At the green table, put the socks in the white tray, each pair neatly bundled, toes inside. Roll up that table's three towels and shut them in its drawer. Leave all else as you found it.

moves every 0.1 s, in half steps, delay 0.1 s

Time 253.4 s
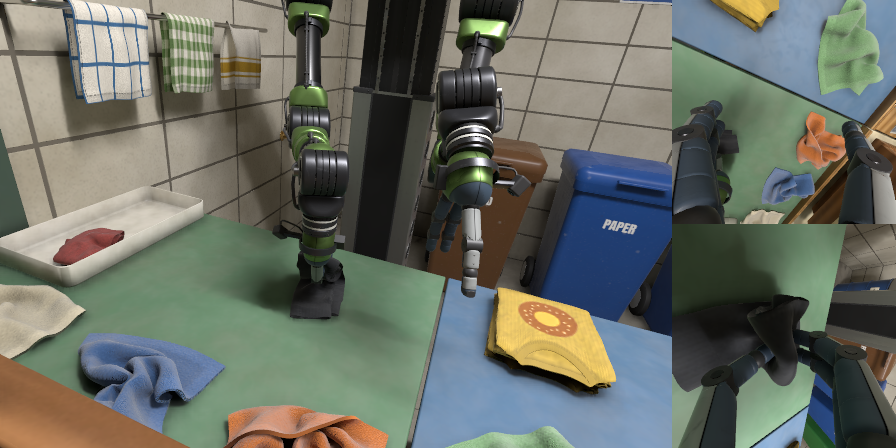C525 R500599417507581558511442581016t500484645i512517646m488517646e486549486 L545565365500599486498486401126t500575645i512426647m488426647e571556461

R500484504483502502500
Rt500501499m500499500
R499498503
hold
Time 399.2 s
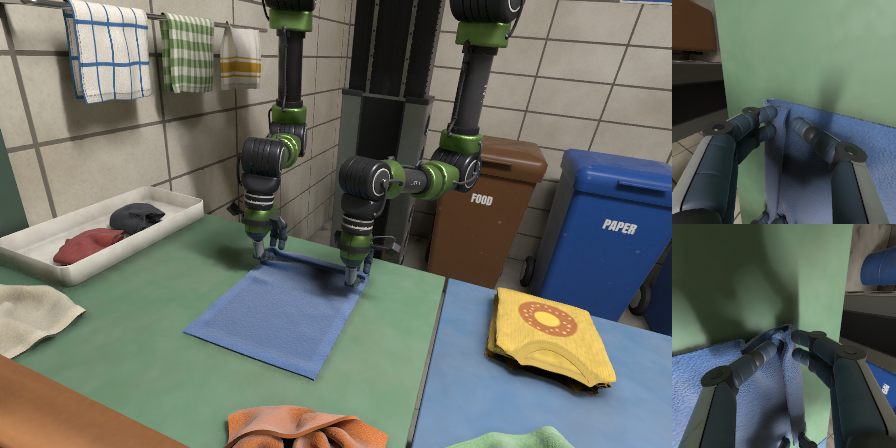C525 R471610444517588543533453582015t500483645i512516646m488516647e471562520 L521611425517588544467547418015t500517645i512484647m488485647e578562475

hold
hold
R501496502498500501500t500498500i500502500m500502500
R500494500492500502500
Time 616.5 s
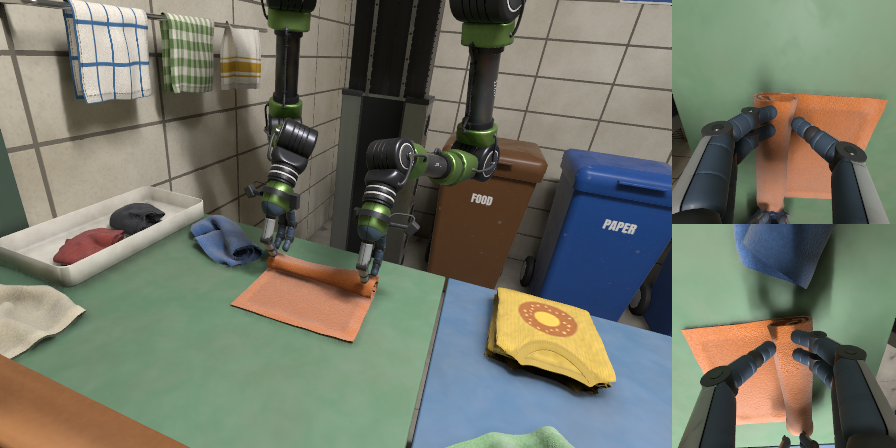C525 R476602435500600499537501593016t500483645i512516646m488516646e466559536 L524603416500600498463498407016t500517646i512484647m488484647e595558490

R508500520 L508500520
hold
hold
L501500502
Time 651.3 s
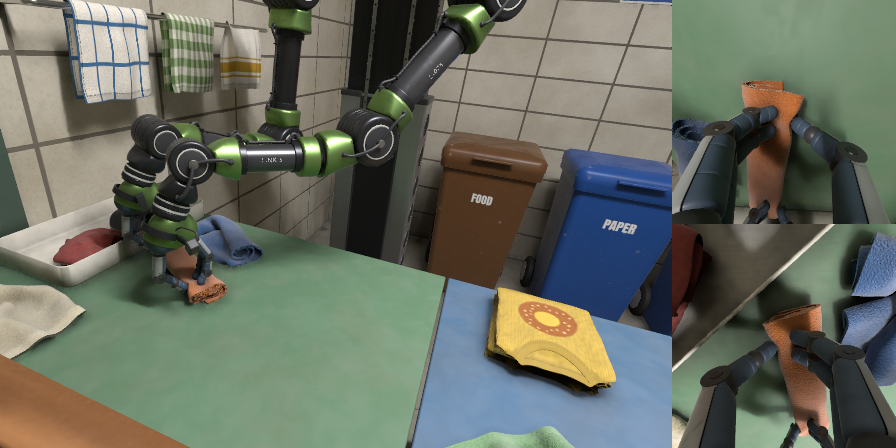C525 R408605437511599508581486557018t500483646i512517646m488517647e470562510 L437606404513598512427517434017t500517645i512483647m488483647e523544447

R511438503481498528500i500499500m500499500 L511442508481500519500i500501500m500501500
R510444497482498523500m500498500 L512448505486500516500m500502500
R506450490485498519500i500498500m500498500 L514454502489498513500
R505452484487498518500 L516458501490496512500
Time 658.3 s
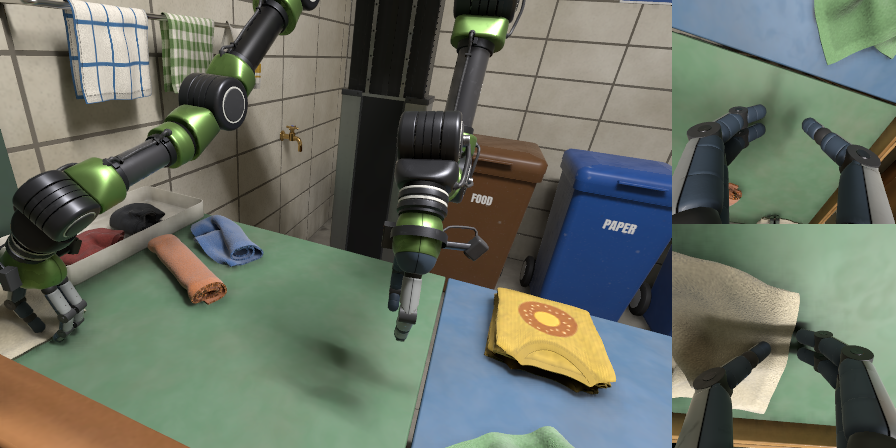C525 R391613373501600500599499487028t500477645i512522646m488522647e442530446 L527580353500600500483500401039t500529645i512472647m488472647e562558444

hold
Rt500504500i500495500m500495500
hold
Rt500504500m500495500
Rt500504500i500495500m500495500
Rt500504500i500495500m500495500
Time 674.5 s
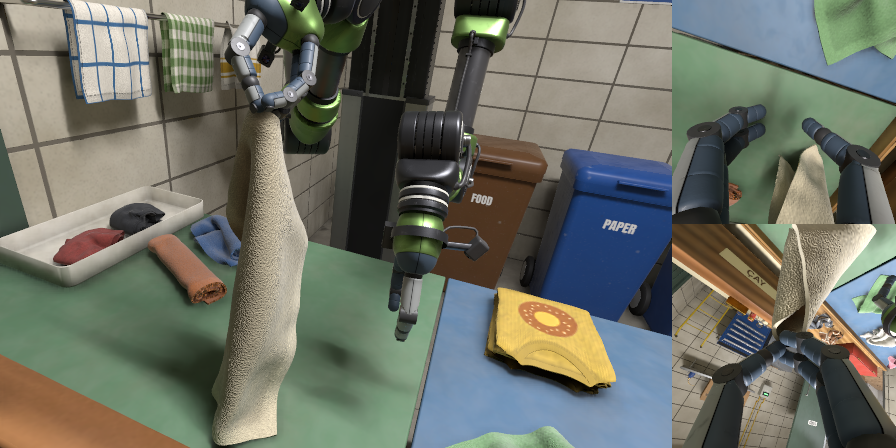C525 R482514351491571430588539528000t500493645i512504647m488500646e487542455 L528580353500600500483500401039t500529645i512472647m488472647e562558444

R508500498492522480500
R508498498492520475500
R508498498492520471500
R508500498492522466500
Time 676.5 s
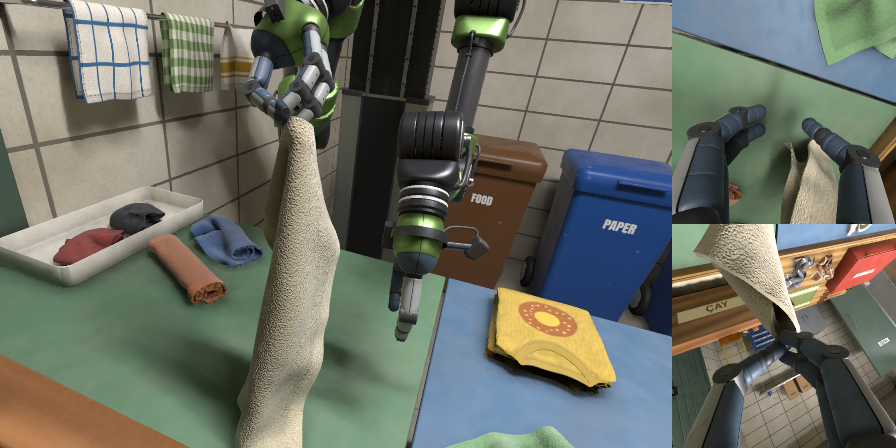C525 R488515347509558419592464485000t500494645i512504647m488500646e485538449 L528580353500600500483500401039t500529645i512472647m488472647e562558444

hold
hold
hold
hold
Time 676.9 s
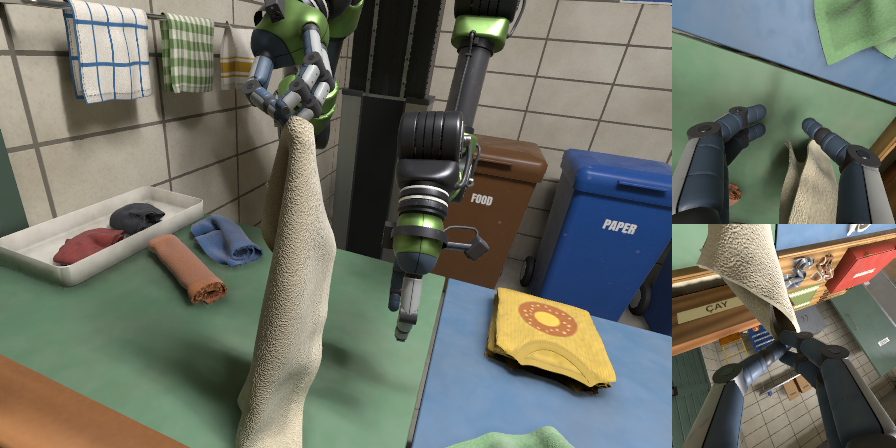C525 R488515347509558419592464485000t500494645i512504647m488500646e485538449 L528580353500600500483500401039t500529645i512472647m488472647e562558444

hold
hold
hold
hold
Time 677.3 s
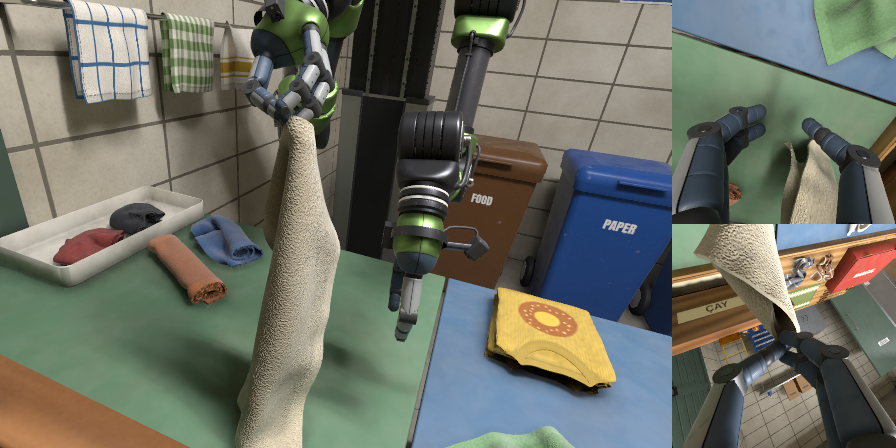C525 R488515347509558419592464485000t500494645i512504647m488500646e485538449 L528580353500600500483500401039t500529645i512472647m488472647e562558444

hold
hold
hold
hold
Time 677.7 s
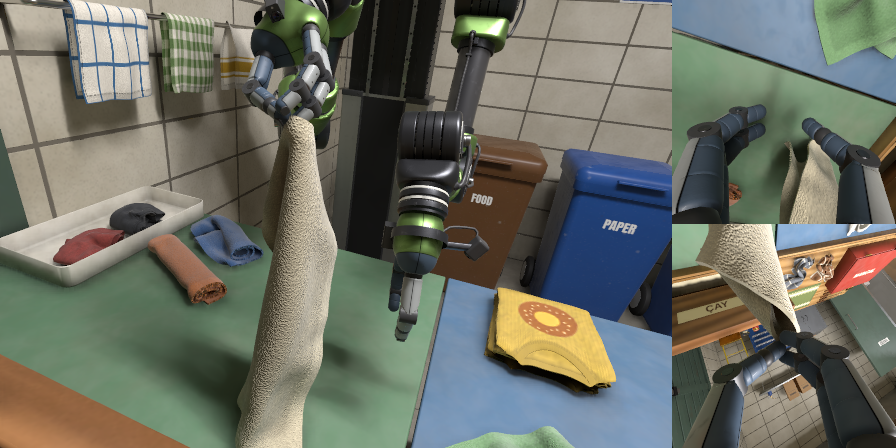C525 R488515347509558419592464485000t500494645i512504647m488500646e485538449 L528580353500600500483500401039t500529645i512472647m488472647e562558444

R499492503497500499500
R497486504
R496476502496500500500
R494470501496500500500
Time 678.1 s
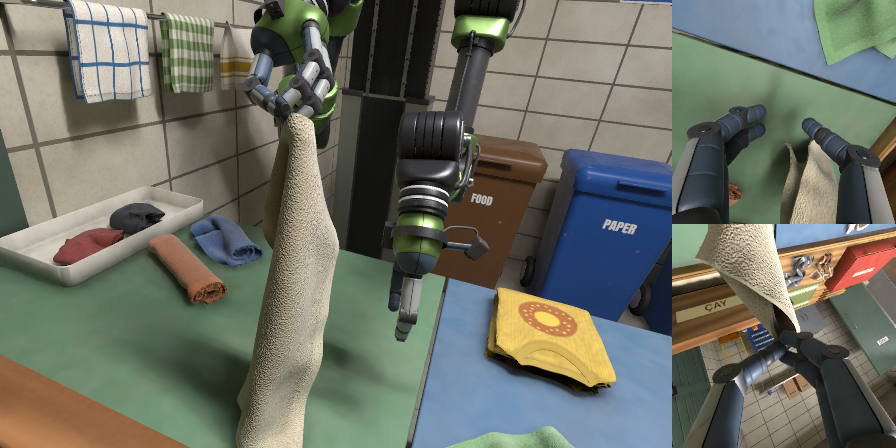C525 R488513347509557418592464485000t500494645i512504647m488500646e485537449 L528580353500600500483500401039t500529645i512472647m488472647e562558444

R494464501493500499500
R494464501
R496468502495500498500
R496474502496500500500
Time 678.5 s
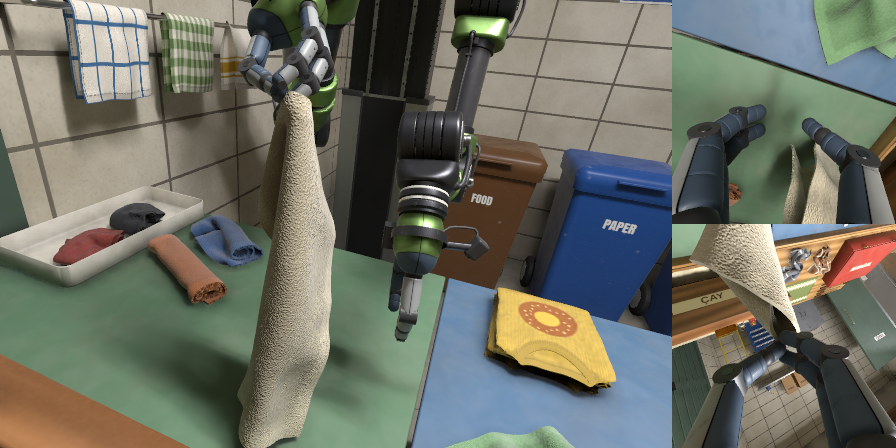C525 R487508347509554417592463486000t500494645i512504647m488500646e485536447 L528580353500600500483500401039t500529645i512472647m488472647e562558444

R499482503
hold
hold
hold
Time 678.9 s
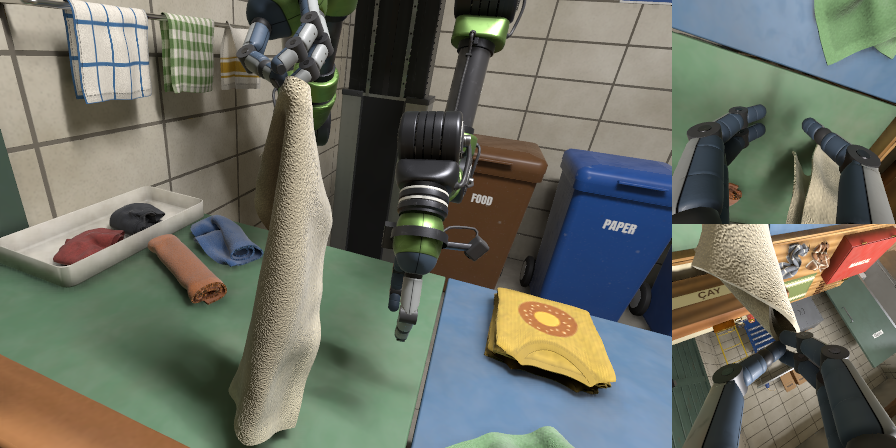C525 R487506347509553416592463487000t500494645i512504647m488500646e485535447 L528580353500600500483500401039t500529645i512472647m488472647e562558444

hold
hold
hold
hold
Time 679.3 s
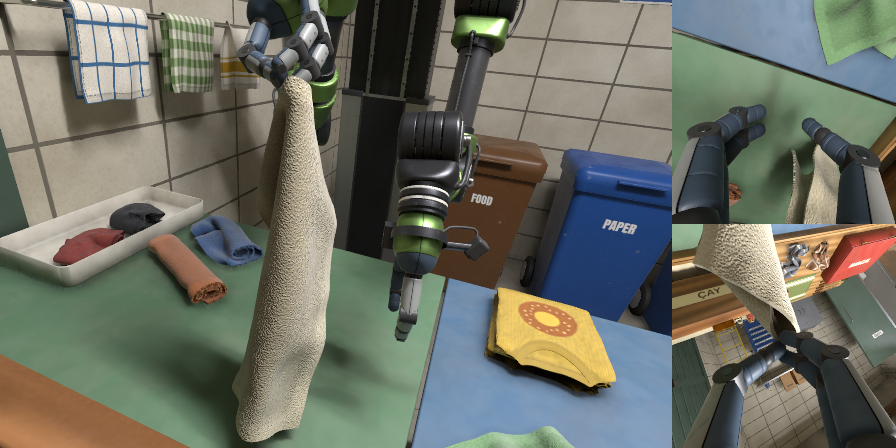C525 R487506347509553416592463487000t500494645i512504647m488500646e486535447 L528580353500600500483500401039t500529645i512472647m488472647e562558444

hold
hold
hold
hold
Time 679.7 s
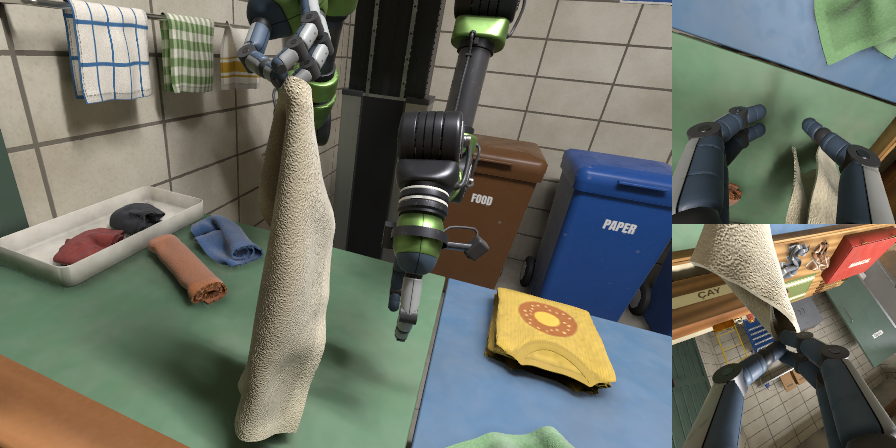C525 R487506347509553416592463487000t500494645i512504647m488500646e486535447 L528580353500600500483500401039t500529645i512472647m488472647e562558444

hold
hold
hold
hold
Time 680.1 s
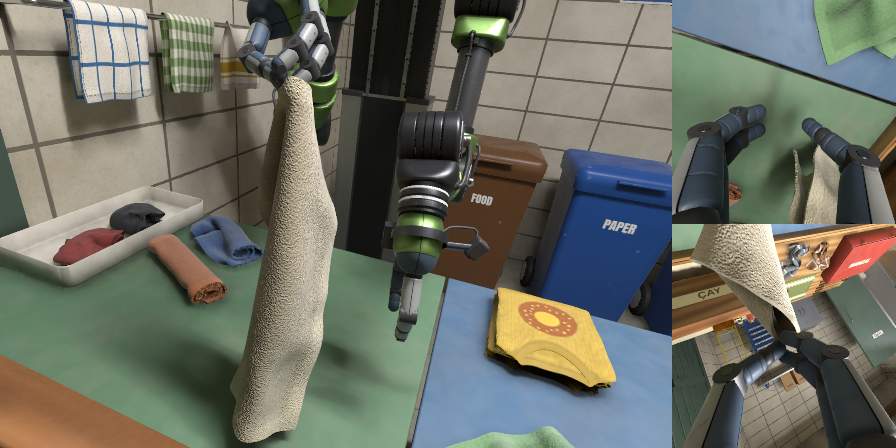C525 R487506347509553416592463487000t500494645i512504647m488500646e486535447 L528580353500600500483500401039t500529645i512472647m488472647e562558444

hold
hold
hold
hold
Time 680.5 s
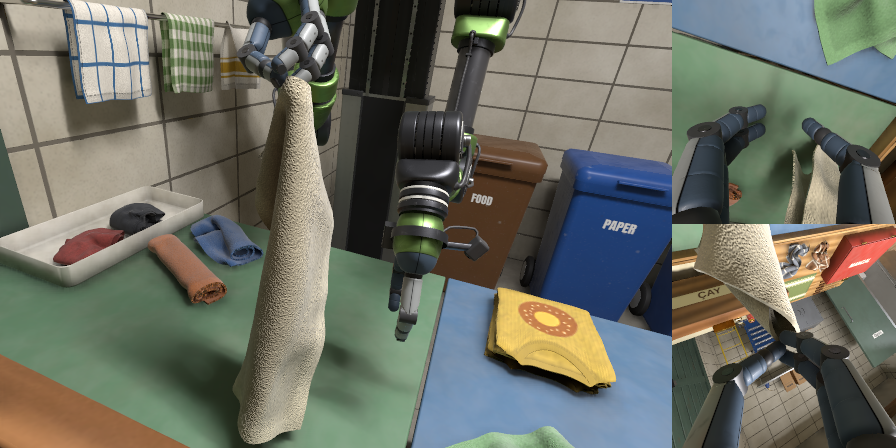C525 R487506347509553416592463487000t500494645i512504647m488500646e486535447 L528580353500600500483500401039t500529645i512472647m488472647e562558444

hold
hold
hold
hold
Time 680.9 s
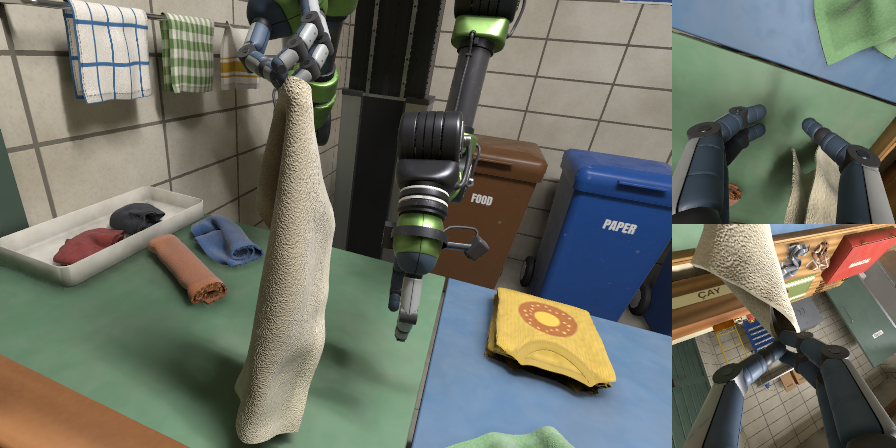C525 R487506347509553416592463487000t500494645i512504647m488500646e486535447 L528580353500600500483500401039t500529645i512472647m488472647e562558444

hold
hold
hold
hold
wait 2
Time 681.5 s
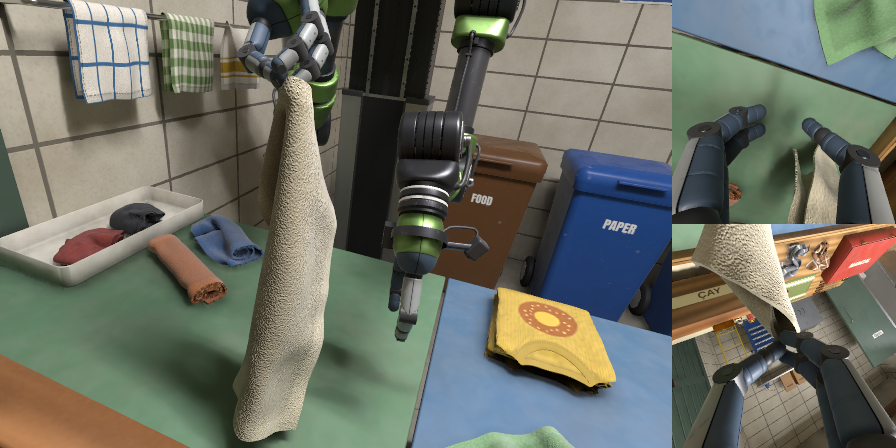C525 R487506347509553416592463487000t500494645i512504647m488500646e486535447 L528580353500600500483500401039t500529645i512472647m488472647e562558444

hold
hold
hold
hold
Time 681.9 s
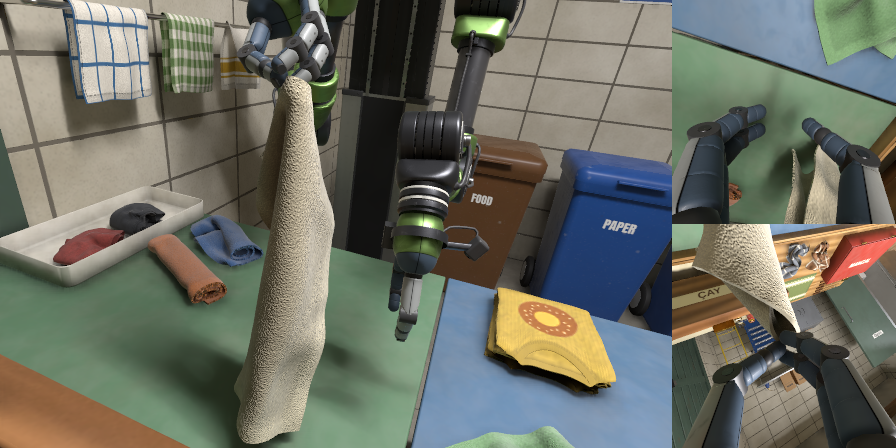C525 R487506347509553416592463487000t500494645i512504647m488500646e486535447 L528580353500600500483500401039t500529645i512472647m488472647e562558444

hold
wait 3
R499500503
R499504503
R502514504
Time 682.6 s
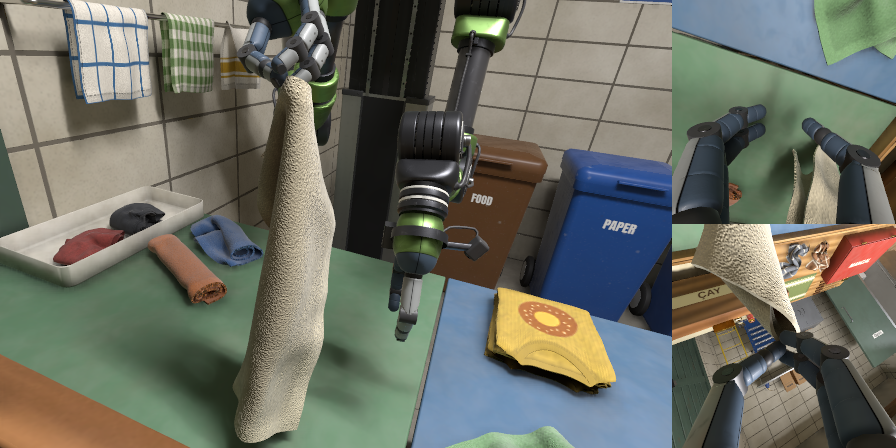C525 R487506347509553416592463487000t500494645i512504647m488500646e485535447 L528580353500600500483500401039t500529645i512472647m488472647e562558444

R505526506
R509540509
R512554514
R514564527
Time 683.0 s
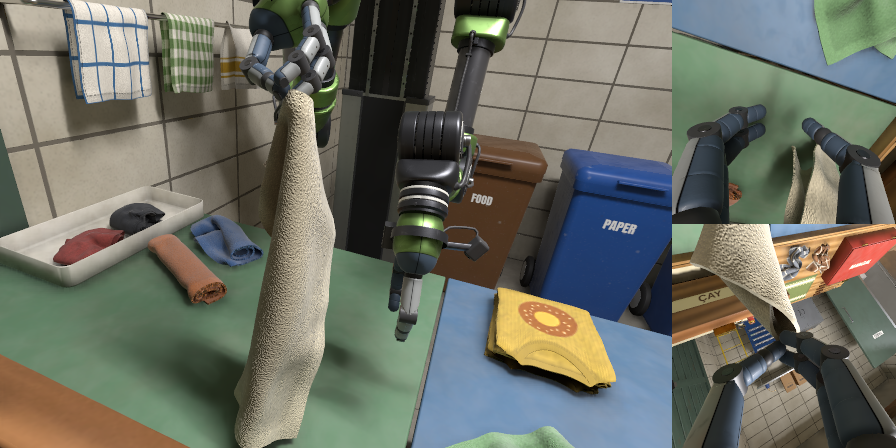C525 R488511347509553416592463487000t500494645i512504647m488500646e485538450 L528580353500600500483500401039t500529645i512472647m488472647e562558444

R516568544502500499500
R517568568504500500500
R520566587507500501500
R520566600507500501500
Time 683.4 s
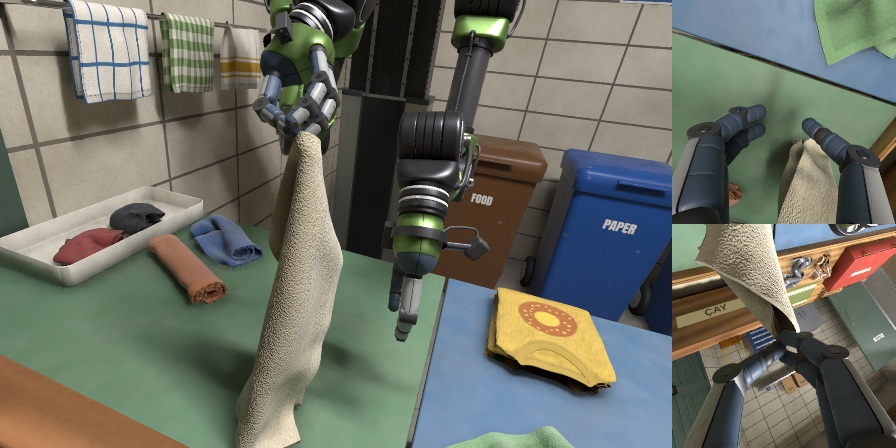C525 R491522354509554417592463486000t500494645i512504647m488500646e485546460 L528580353500600500483500401039t500529645i512472647m488472647e562558444

R517566604507500501500
R516568604507500501500
R512570602507500501500
R508570599507502501500
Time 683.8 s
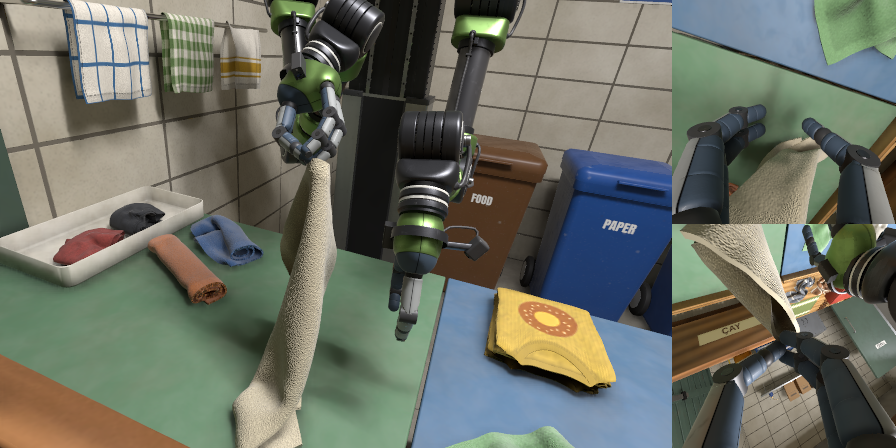C525 R494533370509558419592464485000t500493645i512504647m488500646e484554475 L528580353500600500483500401039t500529645i512472647m488472647e562558444

R508570597
R506570598504500500500
R506572598504500500500
R505574597506500499500
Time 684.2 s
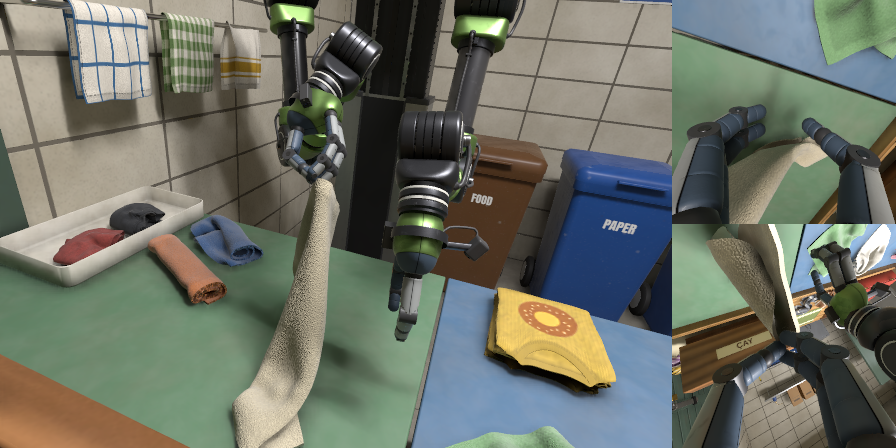C525 R495545386508560420592465483000t500493645i512504647m488500646e480560492 L528580353500600500483500401039t500529645i512472647m488472647e562558444

R506576594507500501500
R507578591
R506580589505498502500
R506580589505498502500
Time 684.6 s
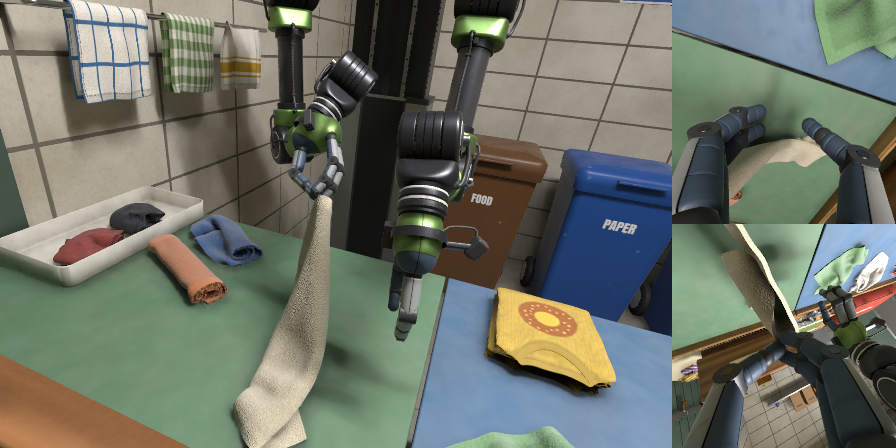C525 R496557401508562422592466482000t500493645i512504647m488500646e473562508 L527580353500600500483500401039t500529645i512472647m488472647e562558444

R505582588507498501500
R507584587507498501500
R506584585508498503500
R507586584508498503500
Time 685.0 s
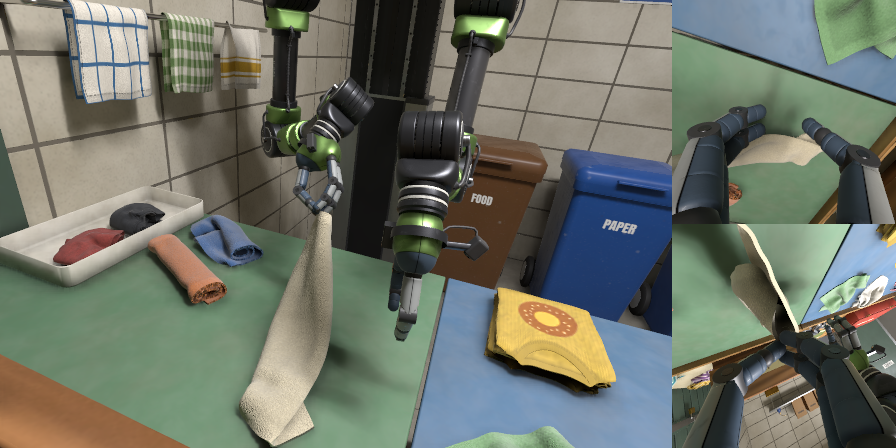C525 R497571415508565425593467482000t500493645i512504647m488500646e464562522 L527580353500600500483500401039t500529645i512472647m488472647e562558444

R509586583506498503500
R509584579506498503500
R509580574506498503500
R508572563506496503500
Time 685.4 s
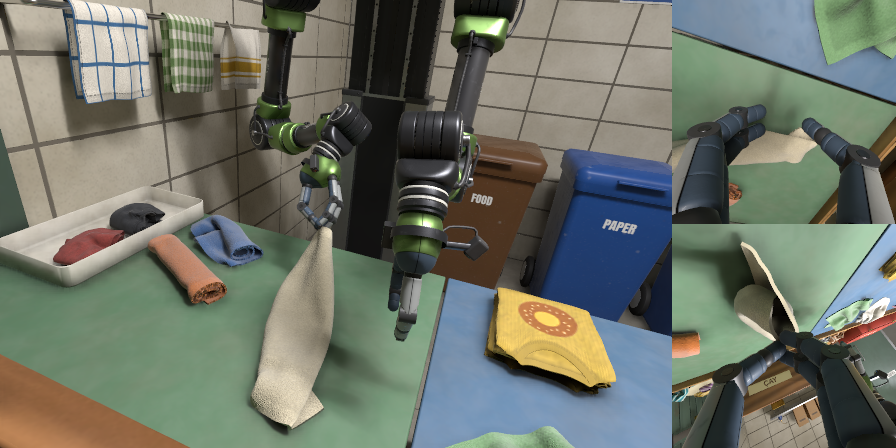C525 R498585428508568427594470482000t500493645i512504647m488500646e454559530 L527580353500600500483500401039t500529645i512472647m488472647e562558444

R508562554
R506548542505498502500
R505536531
R502524521
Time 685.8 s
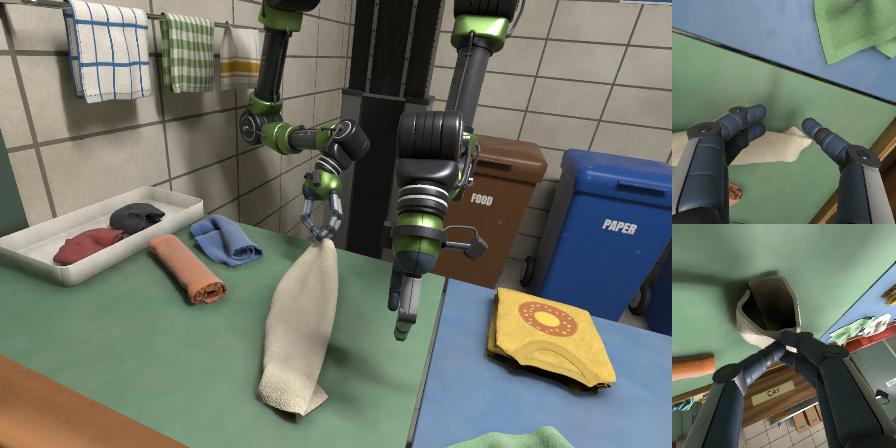C525 R499595436508570429594471482000t500493645i512504647m488500646e449558532 L527580353500600500483500401039t500529645i512472647m488472647e562558444

R503514514503498501500
hold
hold
hold
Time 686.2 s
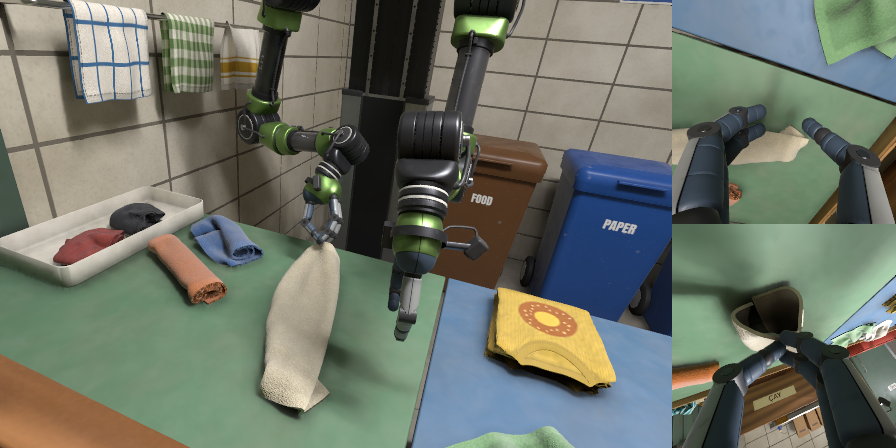C525 R500597438508571430594472483000t500493645i512504647m488500646e448557532 L527580353500600500483500401039t500529645i512472647m488472647e562558444

hold
hold
hold
R503500501
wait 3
L501500502
L500502500
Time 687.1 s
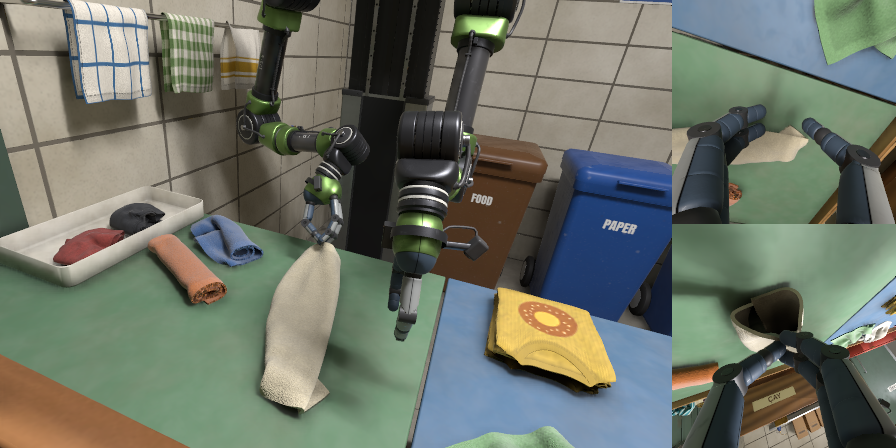C525 R500597438508571430594472483000t500493645i512504647m488500646e448557532 L527580353500600500483500401039t500529645i512472647m488472647e562558444

L497508499
L495514496
L490522494500502500500
L488530490
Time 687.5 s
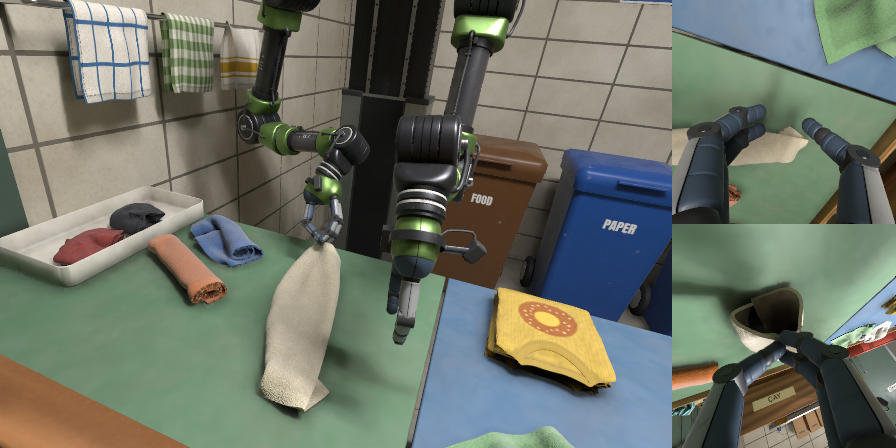C525 R500597438508571430594472483000t500493645i512504647m488500646e448557532 L527582352500600500483500401039t500529645i512472647m488472647e562558443

L483538489500504500500
L480546488
L476552488500504500500
L474554489
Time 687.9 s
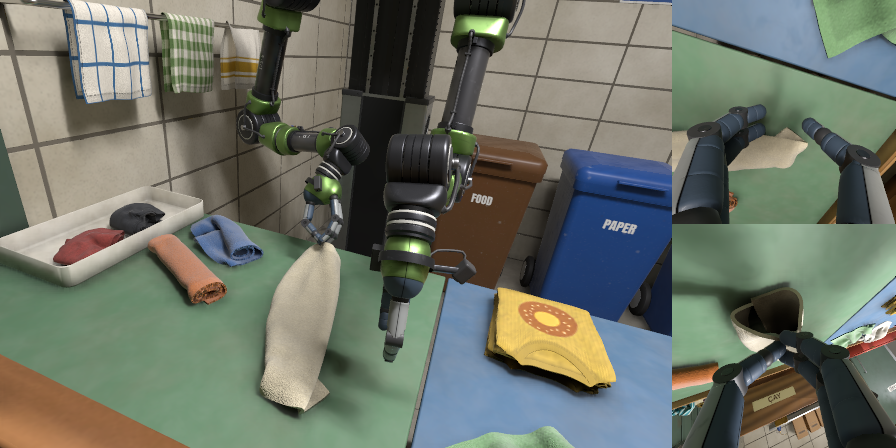C525 R500597438508571430594472483000t500493645i512504647m488500646e448557532 L524590350500600500481500402039t500529645i512472647m488472647e561557443

L470554491498504501500
L469554491498504501500
L467554492498504501500
L468554494
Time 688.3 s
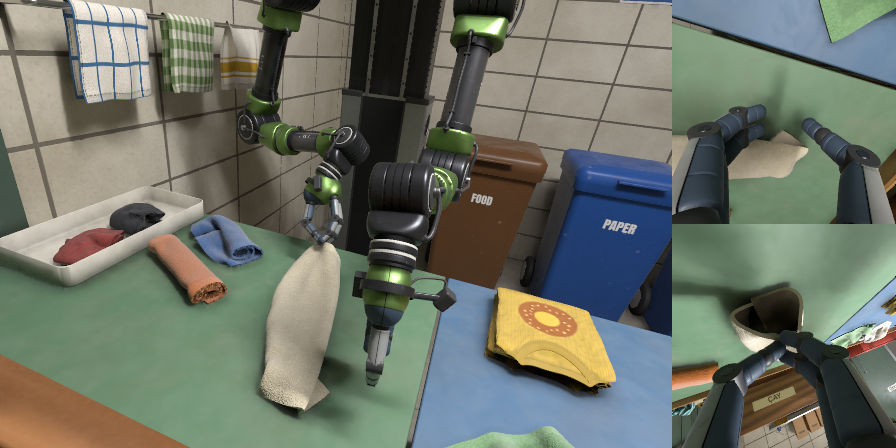C525 R500597438508571430594472483000t500493645i512504647m488500646e448557532 L518599348500600500479500402039t500529645i512472647m488472647e559557442

L466556495500504500500
L463558499500504500500
L461552502
L456542507498502501500
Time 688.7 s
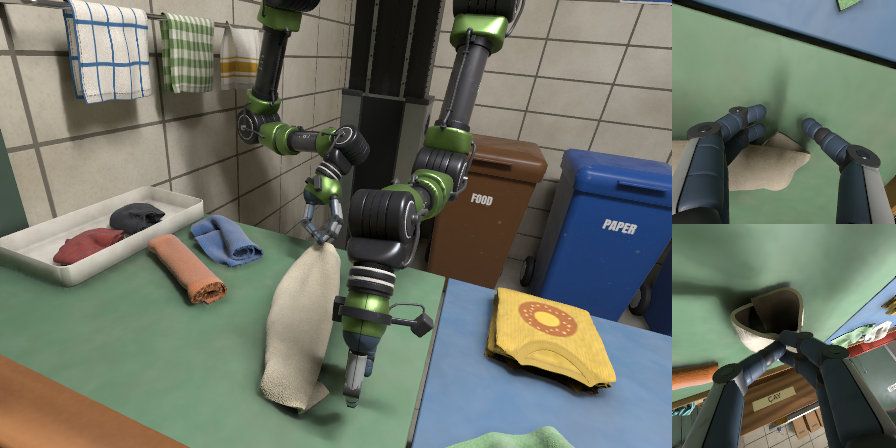C525 R500597438508571430594472483000t500493645i512504647m488500646e448557532 L513608347500600500477501403039t500529645i512472647m488472647e557556440

L450528512
L444518518
L440508520
L437502521
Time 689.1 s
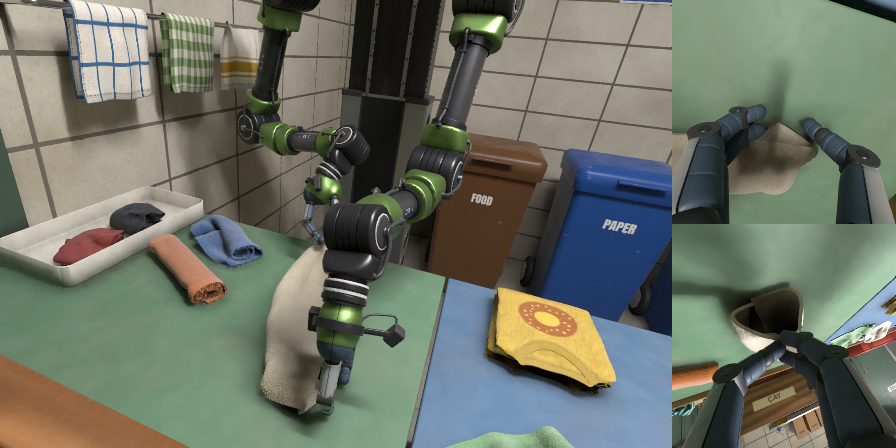C525 R500597438508571430594472483000t500493645i512504647m488500646e448557532 L504612349500600500477500403039t500529645i512472647m488472647e554555440

L437500521
L437498521
L438498523
L438498523
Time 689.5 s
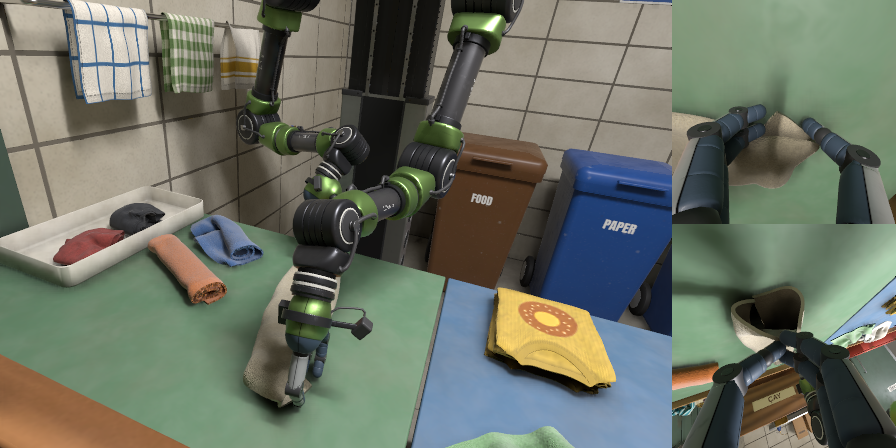C525 R500597438508571430594472483000t500493645i512504647m488500646e448557532 L494612353500600500477500403039t500529645i512472647m488472647e550554439

L439498520
L443498520
L448498518
L455498517
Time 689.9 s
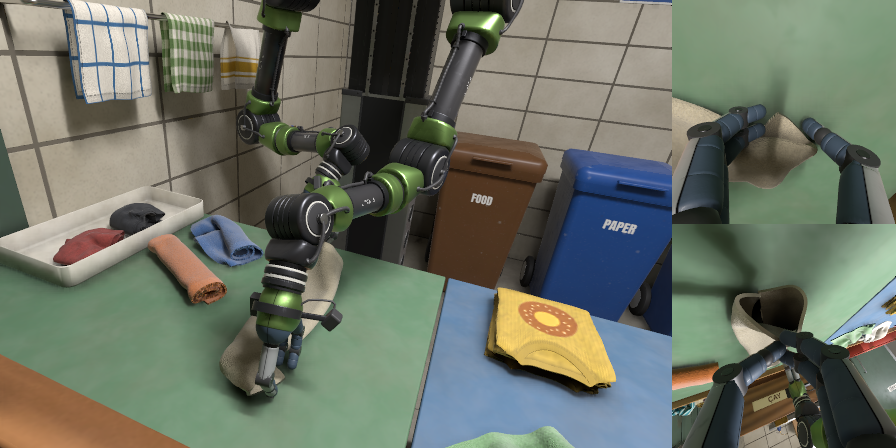C525 R500597438508571430594472483000t500493645i512504647m488500646e448557532 L484612356500600500477500403039t500529645i512472647m488472647e545552438

L464498514
L474498511
L483498506
L491498505
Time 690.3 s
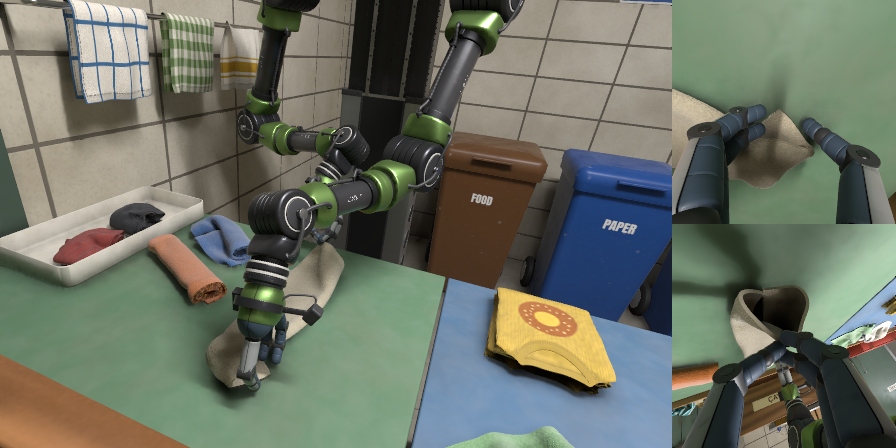C525 R500597438508571430594472483000t500493645i512504647m488500646e448557532 L479612357500600500477500403039t500529645i512472647m488472647e542551438

hold
L499498503
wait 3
L501496502496502502500t500496500i500504500m500504500
L501494502490506503500t500495500i500505500m500505500
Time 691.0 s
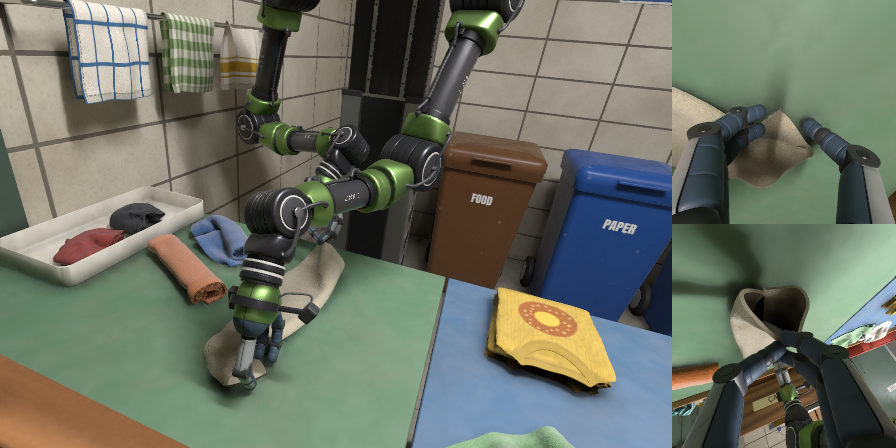C525 R500597438508571430594472483000t500493645i512504647m488500646e448557532 L478612358500600500477500403039t500529645i512472647m488472647e542551438

L498492505482510505500t500495500i500505500m500505500
L497490506477516507500i500502500m500502500
L495492507479522507500t500494498i500505499m500505499
L492494506485526506500t500498500i500502500m500502500
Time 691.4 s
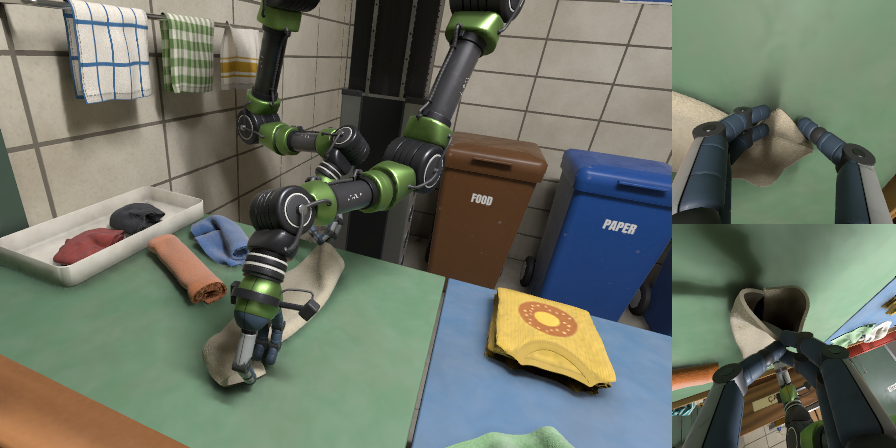C525 R500597438508571430594472483000t500493645i512504647m488500646e448557532 L477611358497600491471490405029t500523645i512477647m488477647e546554442

L491498505495530503500t500501500i500501500m500501500
L491504505504532498500t500502501
L492508502512530494500i500499500m500499500
L496510500518524491500
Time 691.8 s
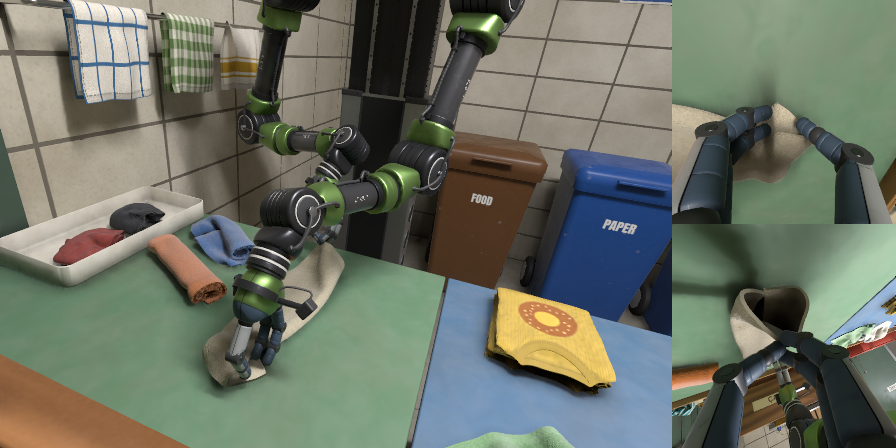C525 R500597438508571430594472483000t500493645i512504647m488500646e448557532 L476611359494599488456487411027t500523645i512479646m488479646e546554442

L498510501520514490500
L500508500516508492500
L501506502511504494500
hold
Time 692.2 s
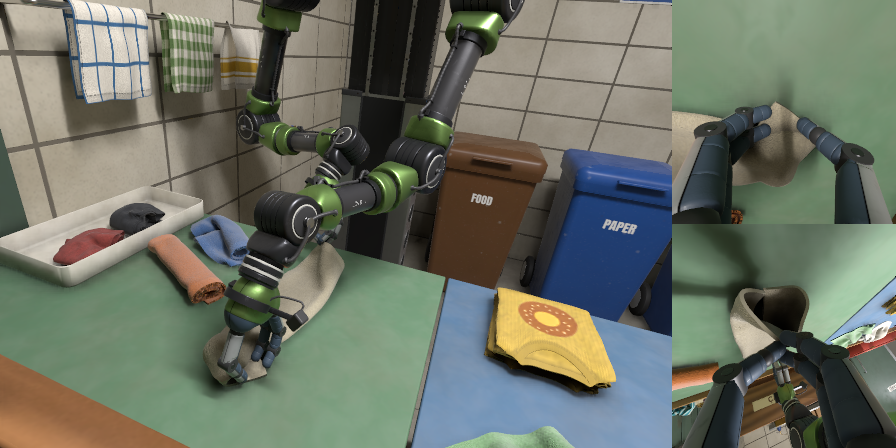C525 R500597438508571430594472483000t500493645i512504647m488500646e448557532 L475613359499600498448498415027t500523645i512478646m488479646e543551438

hold
Lm500499501
hold
Lm500498501
hold
Lt500496500i500504500m500503500
L501502502504500498500t500495500m500504500
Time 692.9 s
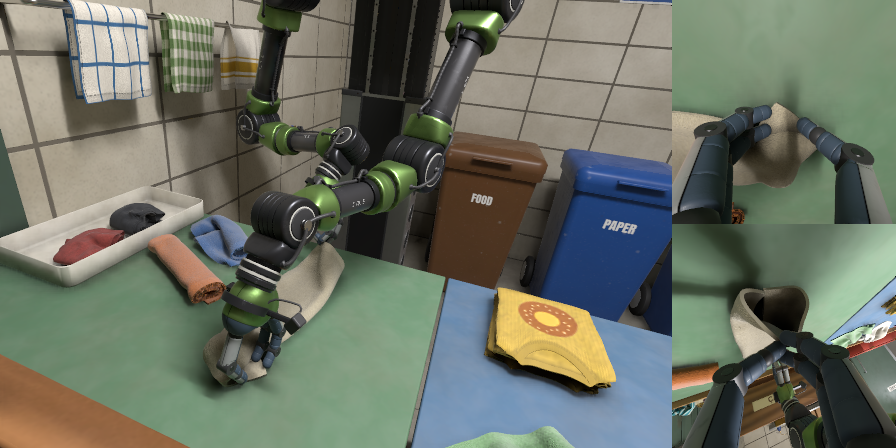C525 R500597438508571430594472483000t500493645i512504647m488500646e448557532 L475613359500600500447500415027t500523645i512478646m488479646e543551437

L500502500505500497500i500504500m500505500
L500502500505500497500t500495500i500504500m500504500
Lt500495500i500504500m500504500
Li500504500m500505500
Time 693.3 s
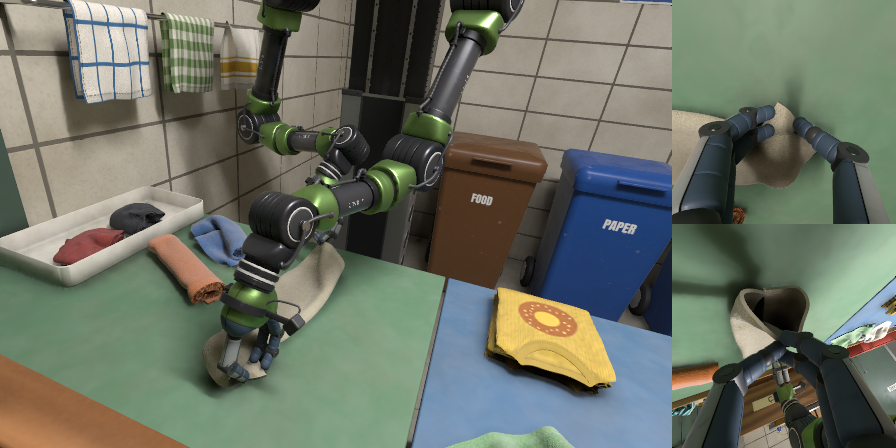C525 R500597438508571430594472483000t500493645i512504647m488500646e448557532 L475613359501600502447503415017t500517645i512483646m488484646e542550436

Lt500496500i500504500
Lt500496500i500504500m500505500
Lt500496500i500504500m500505500
Lt500496500i500505500m500505500
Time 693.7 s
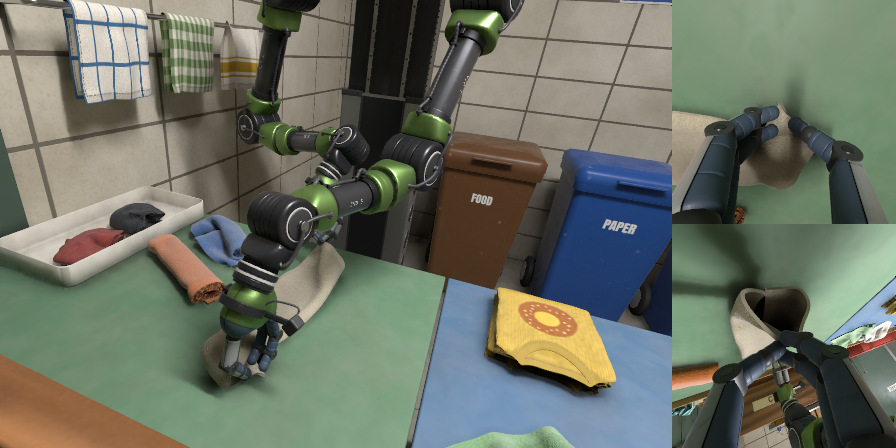C525 R500597438508571430594472483000t500493645i512504647m488500646e448557532 L475613359501600503447503415007t500512645i512487646m488488647e542550436

Lt500496500i500505500m500505500
Lt500496500i500505500m500505500
Lt500496500i500505500m500505500
Lt500496500i500505500m500505500
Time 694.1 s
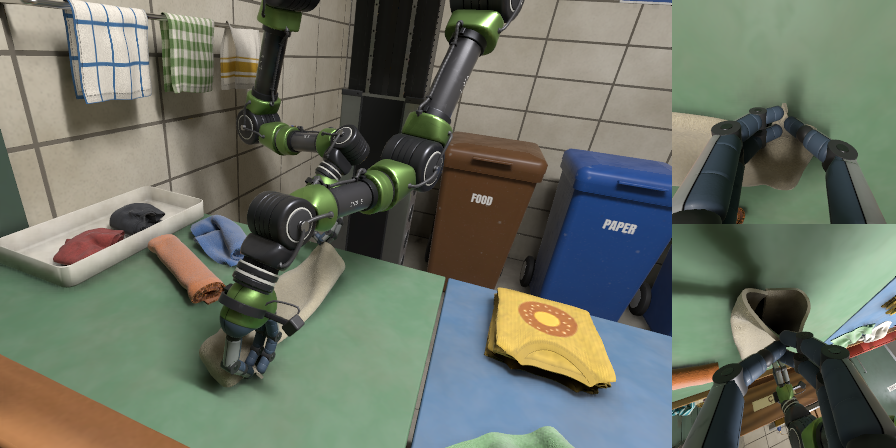C525 R500597438508571430594472483000t500493645i512504647m488500646e448557532 L475613359501600503447503415000t500508645i512492647m488493647e542550436

Lt500495500i500506500m500506500
Lt500499499i500507499m500506499
Lt500496498i500505498m500504498
Lt500491496i500509496m500507497
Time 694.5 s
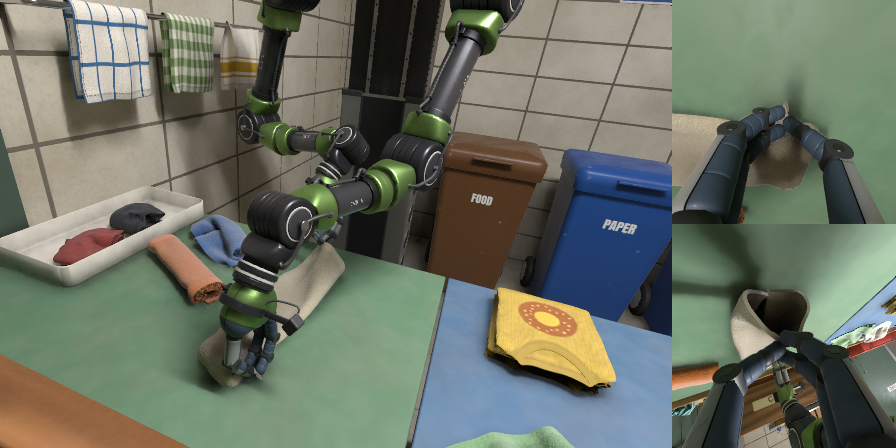C525 R500597438508571430594472483000t500493645i512504647m488500646e448557532 L475613359501600503447503415000t500508646i512494648m488497647e542550436

Lt500487495i500511495m500509496
Lt500486494i500511495m500509496
hold
L504502500
L505502497499498498500
L510502493
L517502485500496500500
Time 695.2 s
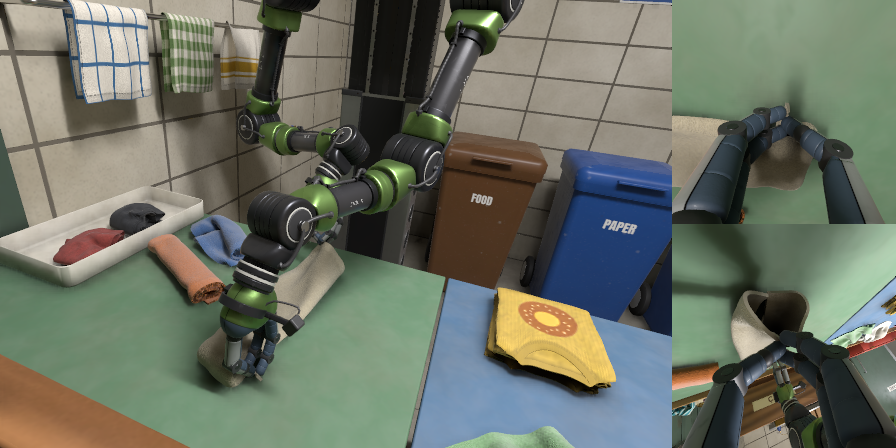C525 R500597438508571430594472483000t500493645i512504647m488500646e448557532 L476613358502600503448503415000t500505645i512494648m488498647e542550436

L526500476500494500500
L533500467500492500500
L538500465500490500500
L540500464500490500500
